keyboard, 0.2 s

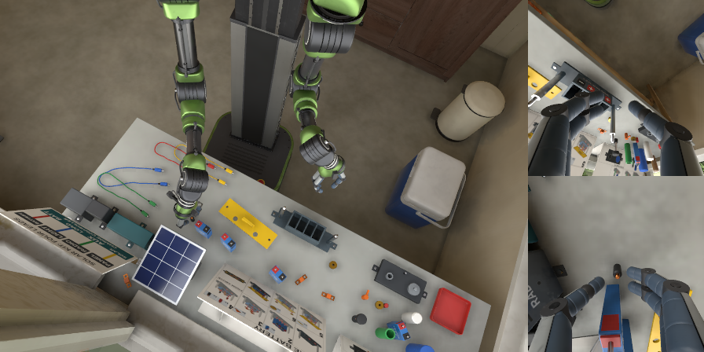R -170 1355 346, 3 100 -2, 55 0 84, 31, tips 0 -24 145, 12 23 146, -12 24 147. L 324 1234 438, 8 97 -25, 98 -3 17, 34, tips 0 26 146, 12 -25 147, -12 -25 147. Base. Camera 2175, 7 93 35, 100 -8 0

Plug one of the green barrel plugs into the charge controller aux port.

-
